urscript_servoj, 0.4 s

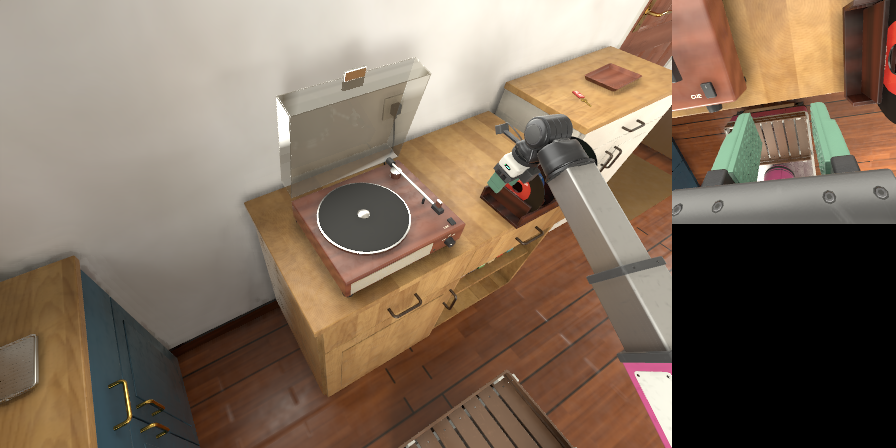R joints 15 108 123 188 3 -96 -15, 760 -212 207, 22 0 -98, 0 -100 0, 46. Camera 401 499 828, 56 -31 -77, -49 -87 0
servoj([0.2658, 1.8892, 0.123, 0.188, 0.0595, -1.6745, -0.2551])
rq_move(129)

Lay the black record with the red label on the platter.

servoj([0.4006, 1.9011, 0.109, 0.172, 0.1356, -1.5614, -0.3730])
